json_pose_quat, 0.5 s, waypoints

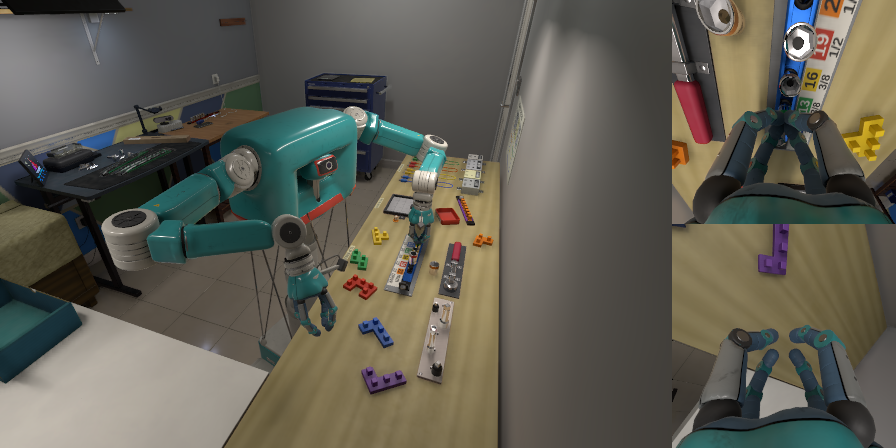R 423 -405 168, 45 -13 -88, 20 -95 24, 22, tips 0 -18 123, 17 0 123, 0 17 123, -18 0 123. L 389 168 61, 2 -1 -100, -37 -93 0, 2, tips 0 8 123, 7 0 122, 0 -7 121, -7 0 121. Base. Camera 775 -812 745, -51 68 -52, 80 59 -2
{"right": {"position": [0.423, -0.405, 0.168], "rotation": [0.095, 0.962, 0.125, 0.222], "gripper": 0.022, "thumb": [0.000, -0.018, 0.123], "index": [0.017, 0.000, 0.123], "middle": [0.000, 0.017, 0.123], "ring": [-0.018, 0.000, 0.123]}, "left": {"position": [0.389, 0.168, 0.061], "rotation": [0.001, 0.982, -0.188, 0.008], "gripper": 0.002, "thumb": [0.000, 0.008, 0.123], "index": [0.007, 0.000, 0.122], "middle": [0.000, -0.007, 0.121], "ring": [-0.007, 0.000, 0.121]}, "base": [0.000, 0.000, 0.000]}

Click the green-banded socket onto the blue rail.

{"right": {"position": [0.424, -0.404, 0.168], "rotation": [0.095, 0.963, 0.125, 0.221], "thumb": [0.000, -0.017, 0.123], "ring": [-0.018, 0.000, 0.124]}, "left": {"position": [0.390, 0.170, 0.057], "rotation": [0.000, 0.982, -0.191, 0.000], "gripper": 0.013, "thumb": [0.000, 0.009, 0.123], "index": [0.014, 0.000, 0.126], "middle": [0.000, -0.015, 0.126], "ring": [-0.017, 0.000, 0.127]}, "base": [0.001, 0.000, 0.000]}
